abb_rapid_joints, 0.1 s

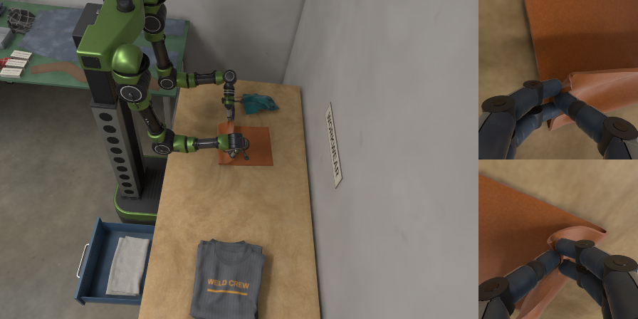R joints -1 8 96 31 -80 152, 523 -135 883, -21 18 -96, -81 -58 7, 0, tips 0 -7 145, 12 6 147, -12 7 147. L joints 3 1 100 56 -98 84, 493 116 883, 16 -26 -95, -17 -96 24, 0, tips 0 4 145, 12 -5 147, -12 -4 146. Torso joints 683. Base. Camera 425 -1239 2432, 7 57 -82, 99 3 10
T_ROB_R: MoveAbsJ [-0.5,7.8,95.9,31.1,-80.2,152.1], vmax, fine, tool0;
T_ROB_R: g_MoveTo 0.0;
T_ROB_R: Set_thumb [0.0,-7.5,145.2];
T_ROB_R: Set_index [11.5,6.3,146.9];
T_ROB_R: Set_middle [-11.5,6.7,147.3];
T_ROB_L: MoveAbsJ [3.3,0.9,100.1,55.6,-98.0,83.8], vmax, fine, tool0;
T_ROB_L: g_MoveTo 0.0;
T_ROB_L: Set_thumb [0.0,4.4,145.3];
T_ROB_L: Set_index [11.5,-5.2,147.3];
T_ROB_L: Set_middle [-11.5,-3.9,145.8];
Set_torso [683.3];
Set_base [0.0,0.0,0.0];

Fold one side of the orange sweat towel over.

T_ROB_R: MoveAbsJ [-0.5,12.8,86.3,32.0,-78.8,150.8], vmax, fine, tool0;
T_ROB_R: Set_thumb [0.0,8.5,137.2];
T_ROB_R: Set_index [11.5,-6.7,140.4];
T_ROB_R: Set_middle [-11.5,-8.3,140.3];
T_ROB_L: MoveAbsJ [4.2,4.9,92.1,57.2,-97.1,82.1], vmax, fine, tool0;
T_ROB_L: Set_thumb [0.0,-24.3,126.8];
T_ROB_L: Set_index [11.5,19.6,133.7];
T_ROB_L: Set_middle [-11.5,15.7,135.2];
Set_base [0.0,-0.1,0.0];
